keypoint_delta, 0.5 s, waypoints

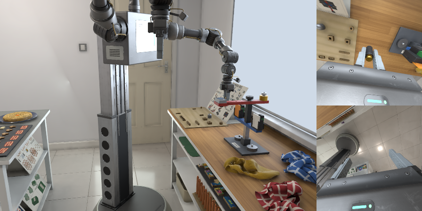R 7 71 998, 0 100 0, -3 0 -100, 110. L 452 422 1697, 1 100 0, 17 0 -98, 21. Base. Camera 629, 0 26 97, 100 0 0

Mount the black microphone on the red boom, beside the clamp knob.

R500500500 L498392332501501523497501478 B500500500
